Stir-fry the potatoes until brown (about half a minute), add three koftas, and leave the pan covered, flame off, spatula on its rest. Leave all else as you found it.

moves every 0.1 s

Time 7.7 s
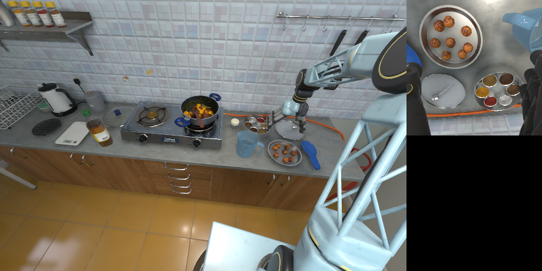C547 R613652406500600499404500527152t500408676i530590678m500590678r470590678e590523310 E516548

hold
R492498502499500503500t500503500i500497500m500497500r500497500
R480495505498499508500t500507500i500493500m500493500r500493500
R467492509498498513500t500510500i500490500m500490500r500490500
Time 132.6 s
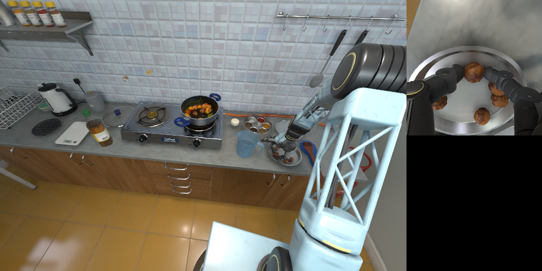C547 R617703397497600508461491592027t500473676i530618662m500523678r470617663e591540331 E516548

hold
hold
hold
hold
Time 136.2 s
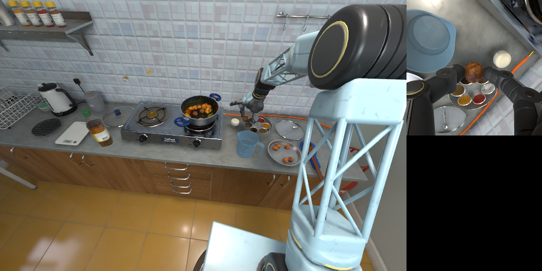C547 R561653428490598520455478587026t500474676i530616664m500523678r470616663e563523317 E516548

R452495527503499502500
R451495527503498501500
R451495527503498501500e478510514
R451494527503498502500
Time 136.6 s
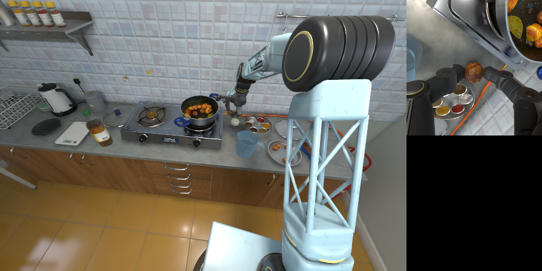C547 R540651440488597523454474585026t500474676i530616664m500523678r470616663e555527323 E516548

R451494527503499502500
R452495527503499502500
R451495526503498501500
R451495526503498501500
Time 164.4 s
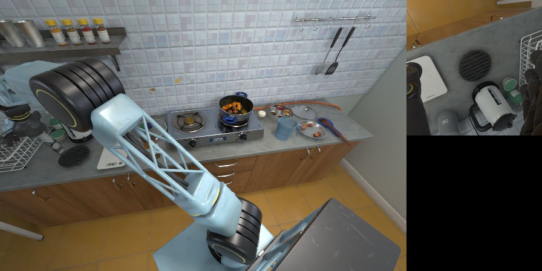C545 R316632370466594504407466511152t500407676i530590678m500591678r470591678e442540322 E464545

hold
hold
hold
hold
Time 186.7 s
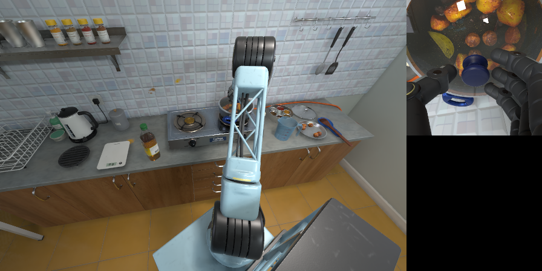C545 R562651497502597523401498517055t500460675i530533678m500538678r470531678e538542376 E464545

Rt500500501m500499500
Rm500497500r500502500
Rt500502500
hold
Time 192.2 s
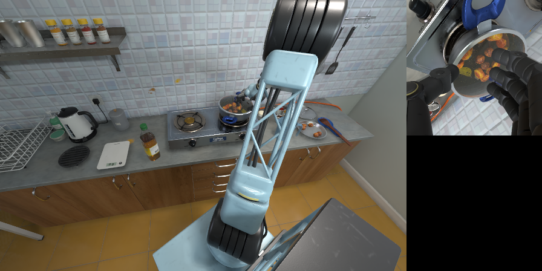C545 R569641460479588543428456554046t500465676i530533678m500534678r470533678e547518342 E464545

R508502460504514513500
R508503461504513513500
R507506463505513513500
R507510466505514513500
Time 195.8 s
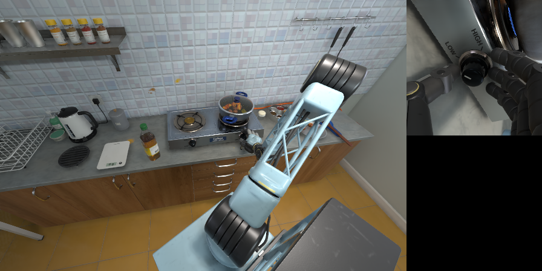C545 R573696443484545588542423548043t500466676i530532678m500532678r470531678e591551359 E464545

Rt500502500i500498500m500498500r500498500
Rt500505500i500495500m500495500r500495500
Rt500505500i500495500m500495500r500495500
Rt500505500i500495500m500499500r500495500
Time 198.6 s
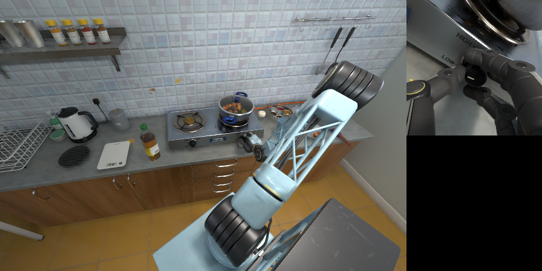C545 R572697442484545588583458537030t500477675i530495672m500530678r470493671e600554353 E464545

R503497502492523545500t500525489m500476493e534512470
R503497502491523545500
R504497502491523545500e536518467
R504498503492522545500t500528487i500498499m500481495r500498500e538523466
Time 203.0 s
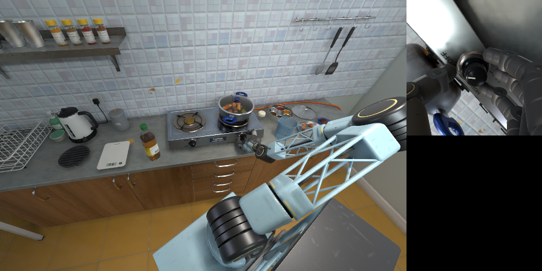C545 R573696443484545588446570454060t500459675i530523677m500541678r470524677e625569331 E464545

R501499499t500499501i500512501m500501500
R502495491t500499500i500511500m500503500r500510500e494489497
R503490481t500496500i500510500m500506500r500510500e488477495
R504486474t500492500i500511500m500510500r500511500e482468494
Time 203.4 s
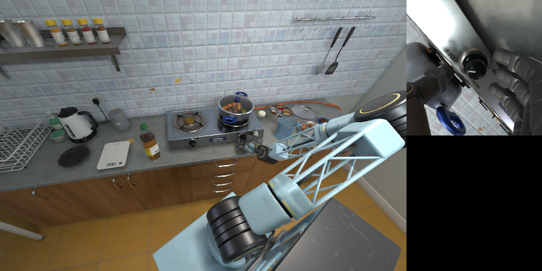C545 R574693437484545588446570454066t500456676i530537678m500546678r470538678e622564330 E464545

R505483472t500492500i500510500m500509500r500509500e476464495
R505479470t500495500m500505500e469458495
R505474467t500498500m500501500e462453494
R506471466t500501500m500498500e461454489
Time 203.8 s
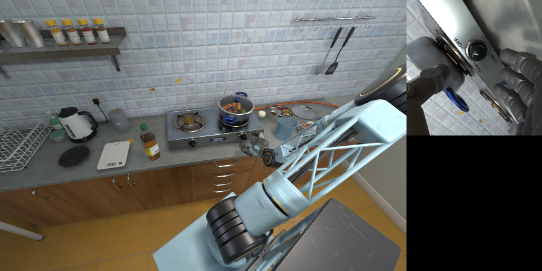C545 R576683424484545588446570454078t500451676i530545678m500552678r470545678e610546327 E464545

R506470466e469460477
R506474471m500497500e474468476
R505480477m500497500e475474485
R502488487m500497500e482484494
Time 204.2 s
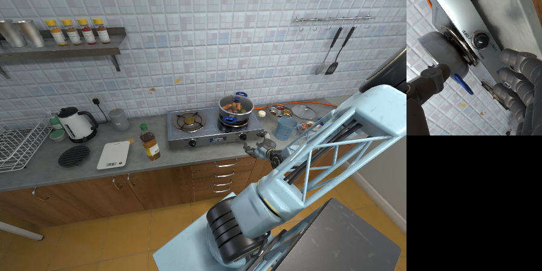C545 R579673413484545588446570454074t500452676i530545678m500549678r470545678e597532319 E464545

Rm500497500
Rm500497500
hold
hold
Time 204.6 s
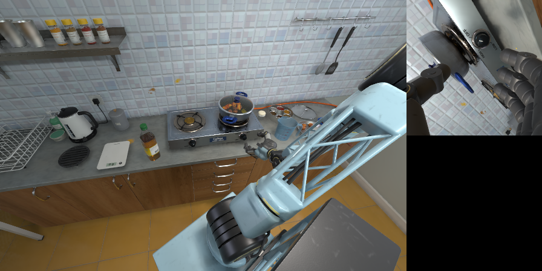C545 R579672412484545588446570454071t500452676i530545678m500546678r470545678e595530319 E464545

hold
hold
hold
hold
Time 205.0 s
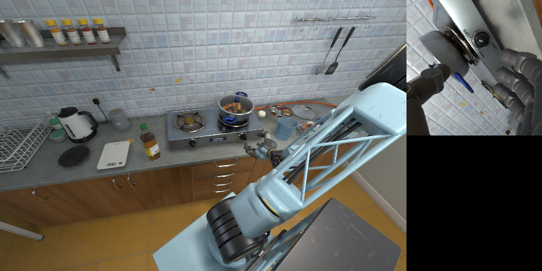C545 R579672412484545588446570454071t500452676i530545678m500546678r470545678e595530319 E464545

hold
hold
hold
hold
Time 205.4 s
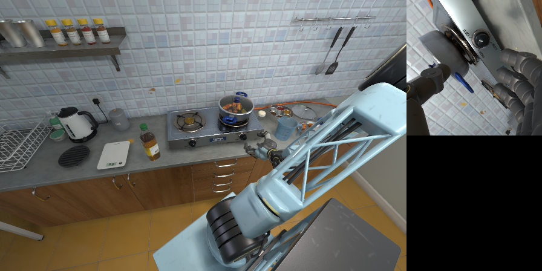C545 R579672412484545588446570454071t500452676i530545678m500546678r470545678e595530319 E464545

hold
hold
hold
hold
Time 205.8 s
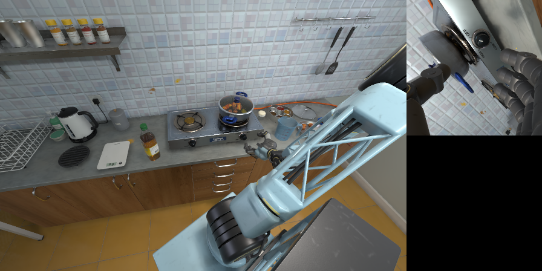C545 R579672412484545588446570454071t500452676i530545678m500546678r470545678e595530319 E464545

hold
hold
hold
hold
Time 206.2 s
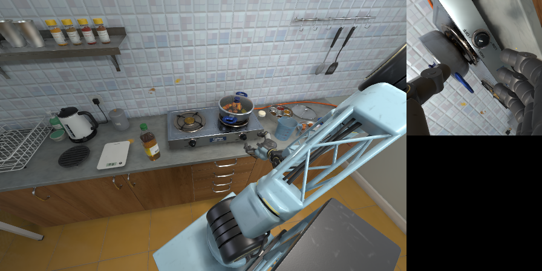C545 R579672412484545588446570454071t500452676i530545678m500546678r470545678e595530319 E464545

hold
hold
hold
hold
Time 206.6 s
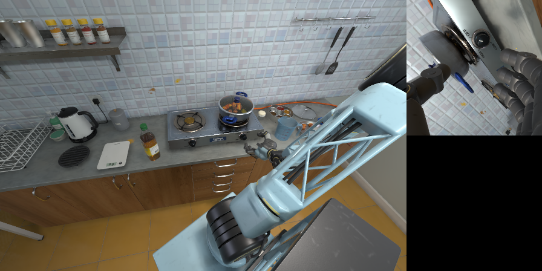C545 R579672412484545588446570454071t500452676i530545678m500546678r470545678e595530319 E464545

hold
hold
hold
hold
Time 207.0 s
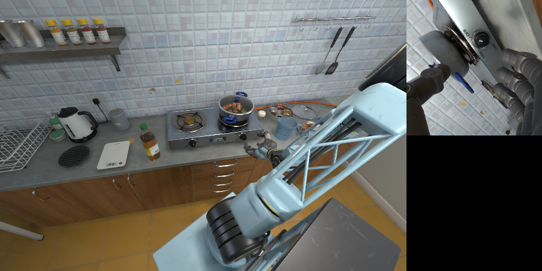C545 R579673412484545588446570454071t500452676i530545678m500546678r470545678e595530319 E464545

hold
hold
hold
hold
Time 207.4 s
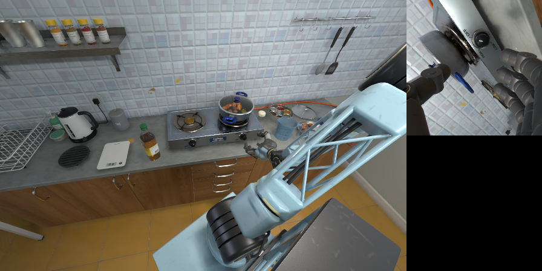C545 R579672412484545588446570454071t500452676i530545678m500546678r470545678e595530319 E464545

hold
hold
hold
hold
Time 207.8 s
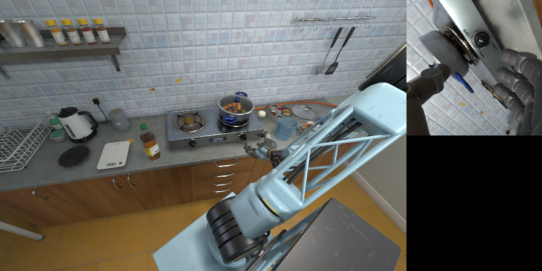C545 R579672412484545588446570454071t500452676i530545678m500546678r470545678e595530319 E464545

hold
hold
hold
hold
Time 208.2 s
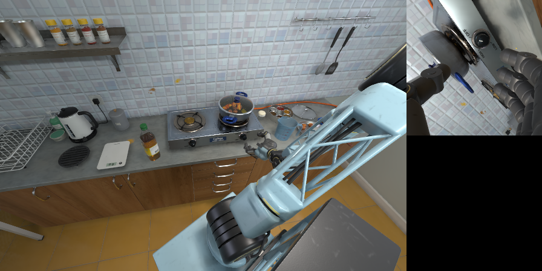C545 R579672412484545588446570454071t500452676i530545678m500546678r470545678e595530319 E464545

done
